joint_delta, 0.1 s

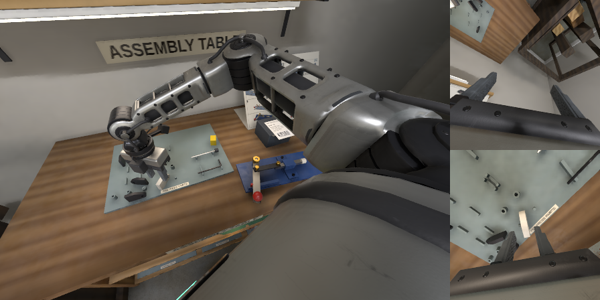R joints 93 18 -111 91 -87 70 125, 444 -45 920, 0 0 -100, -80 -60 0, 38. L joints -11 135 59 78 113 -110 -147, 380 342 1440, 44 16 -88, -19 98 8, 110. Torso joints 464. Base. Head -39 48. Camera 101 -49 1335, 52 -42 -74, -62 -78 0

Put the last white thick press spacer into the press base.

R486497492494487487505500 B500500500 E500500
